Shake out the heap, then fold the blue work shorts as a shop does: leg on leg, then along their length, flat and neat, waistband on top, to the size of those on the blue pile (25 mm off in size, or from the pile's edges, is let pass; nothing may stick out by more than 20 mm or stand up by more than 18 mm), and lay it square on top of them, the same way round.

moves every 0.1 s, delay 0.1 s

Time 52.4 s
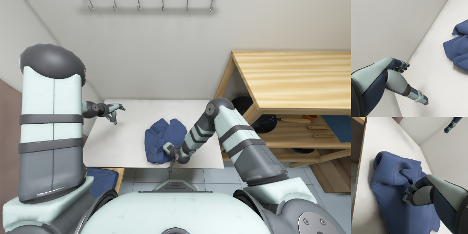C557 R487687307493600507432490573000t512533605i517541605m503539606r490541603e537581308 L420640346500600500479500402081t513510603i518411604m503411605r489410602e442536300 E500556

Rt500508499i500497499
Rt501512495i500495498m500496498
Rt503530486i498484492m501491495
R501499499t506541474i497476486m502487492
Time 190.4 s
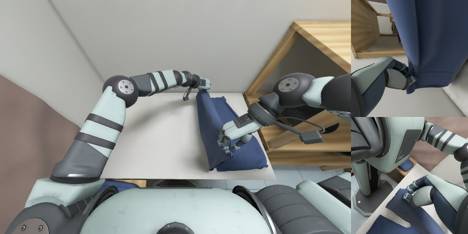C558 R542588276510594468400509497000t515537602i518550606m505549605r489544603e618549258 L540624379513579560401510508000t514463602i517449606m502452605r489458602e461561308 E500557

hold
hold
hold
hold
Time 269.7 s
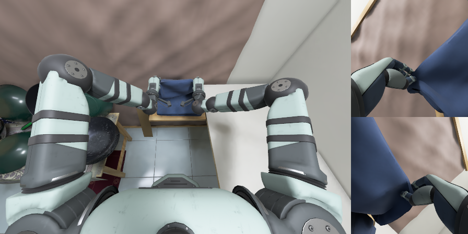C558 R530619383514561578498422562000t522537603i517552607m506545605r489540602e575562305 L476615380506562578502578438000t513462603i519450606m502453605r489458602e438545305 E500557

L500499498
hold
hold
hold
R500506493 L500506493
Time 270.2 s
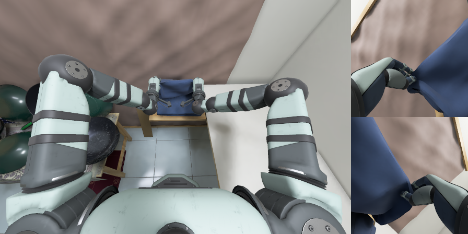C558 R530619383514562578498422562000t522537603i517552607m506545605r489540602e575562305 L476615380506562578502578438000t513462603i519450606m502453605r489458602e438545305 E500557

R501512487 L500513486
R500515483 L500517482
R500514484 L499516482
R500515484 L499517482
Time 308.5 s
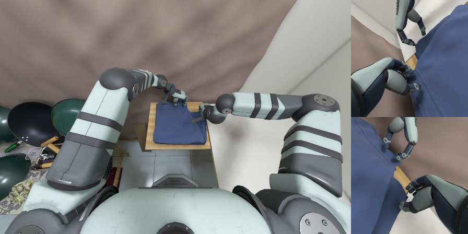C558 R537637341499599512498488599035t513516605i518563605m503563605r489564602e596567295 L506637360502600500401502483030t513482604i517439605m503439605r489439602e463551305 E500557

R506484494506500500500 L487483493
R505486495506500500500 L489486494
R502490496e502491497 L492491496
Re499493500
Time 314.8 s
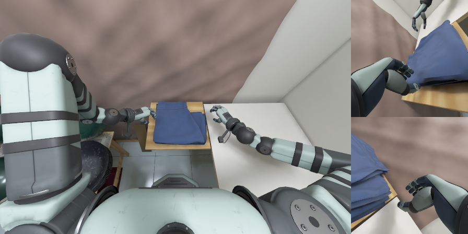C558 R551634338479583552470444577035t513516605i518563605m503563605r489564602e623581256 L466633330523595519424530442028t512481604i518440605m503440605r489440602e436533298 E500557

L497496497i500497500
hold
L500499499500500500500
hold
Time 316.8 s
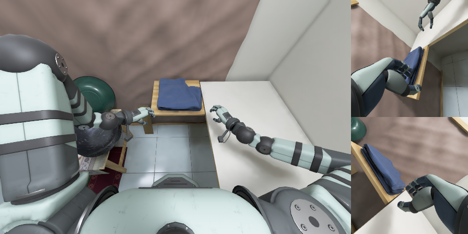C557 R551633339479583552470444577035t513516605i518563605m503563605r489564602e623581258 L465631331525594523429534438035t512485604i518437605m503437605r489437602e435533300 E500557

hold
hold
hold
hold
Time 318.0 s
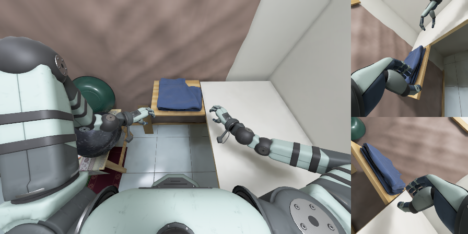C558 R550634338480582553471443577037t513514605i518564605m503565605r489565602e622582258 L465632330526593525432536437037t512485604i518436605m503436605r489436602e432535299 E500557

R491506500504503501500t500496500i500504500m500504500r500504500 L500508504507490496500t500504500i500496500m500496500r500496500e469524503
R490506500504504500500t500498500i500501500m500501500r500502500 L500508504508489495500t500502500i500499500m500499500r500499500e463531502
R489507500504504500500t500496500i500504500m500504500r500504500 L500509504508489495500t500505500i500496500m500496500r500496500e462540500
R489507500504504501500t500499500i500501500m500501500r500501500 L500509505509488494500t500501500i500499500m500499500r500499500e462547499
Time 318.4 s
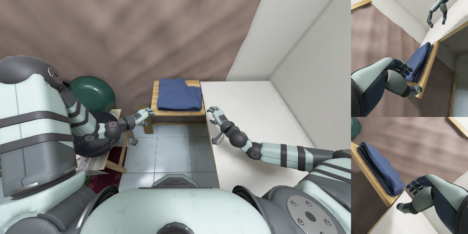C558 R547637339482579559476438575044t512511605i518568605m503568605r489568602e618589266 L466636333527588540445548431043t512489604i518433605m503432605r490432602e417549301 E500557

R490507500505504501500t500496500i500504500m500504500r500504500 L500509506509488494500t500504500i500496500m500496500r500496500e467552497
R490507500505504501500t500498500i500501500m500501500r500501500 L500509506509488495500t500501500i500499500m500499500r500499500e474554496
R490507500504504501500t500495500i500504500m500504500r500504500 L500509505508489495500t501504500i500496500m500496500r500496500e480555494
R490507500504504501500t500498500i500501500m500502500r500501500 L500509505508489495500t501501500i500499500m500499500r500499500e483556489
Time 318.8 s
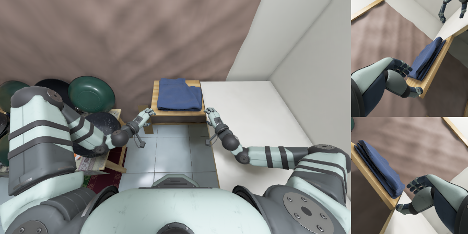C558 R543640340484575565482433572050t512508605i518571605m503571605r489571602e613598271 L466640336525580554461560430049t512492604i518430605m503429605r490429602e405571299 E500557

R491506500504504501500t500496500i500504500m500505500r500504500 L500509504508489495500t500504500i500496500m500496500r500496500e484557484
R492506500504504501500t500499500i500502500m500502500r500502500 L500508504507490496500t500501500i500499500m500499500r500499500e485554479
R493504499503503501500t500496500i500505500m500504500r500505500 L501506503506492496500t500505500i500496500m500496500r500496500e489546478
R494504499502503500500t500493500i500507500m500506500r500507500 L500504503505494497500t500507500i500493500m500494500r500493500e493536480
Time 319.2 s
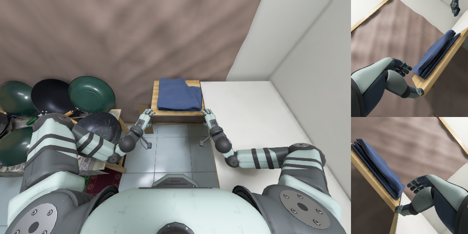C558 R539643340487571569487429570057t512505605i518574605m503575605r489575602e607606274 L466643339521573565476569431055t513494604i518427605m503426605r490426602e399593291 E500557

L499502501503496498500t500507500i500493500m500493500r500493500e497522487
R498501499501501500500
hold
L501499499
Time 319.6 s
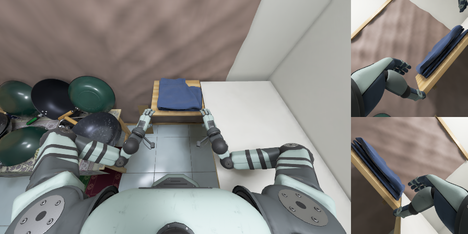C558 R538644340488570571488428569070t512498605i518581605m503580605r489581602e605608275 L465644339520570569481572433070t513502604i518420606m503419605r489419602e398598288 E500557

hold
hold
R501499500
L501500499
R500499500
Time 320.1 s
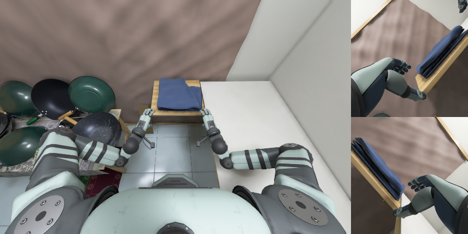C558 R538644341488570571488428569070t512498605i518581605m503580605r489581602e605608275 L466644339520570569481571433070t512502604i518420605m503419605r489419602e398598288 E500557

hold
L500499499
hold
hold
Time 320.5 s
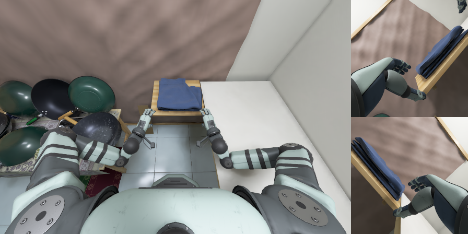C558 R538644341488570571488428569070t512498605i518581605m503580605r489581602e605608275 L466644339520570569481571433070t513502604i518420605m503419605r489419602e398598288 E500557

hold
hold
hold
hold
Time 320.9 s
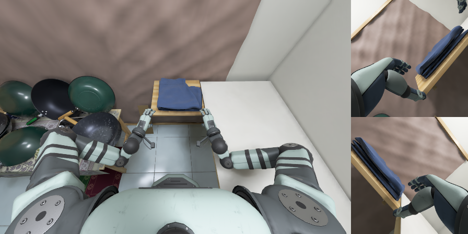C558 R538644341488570571488428569070t512498605i518581605m503580605r489581602e605608275 L466644339520570569481571433070t513502604i518420605m503419605r489419602e398598288 E500557

done
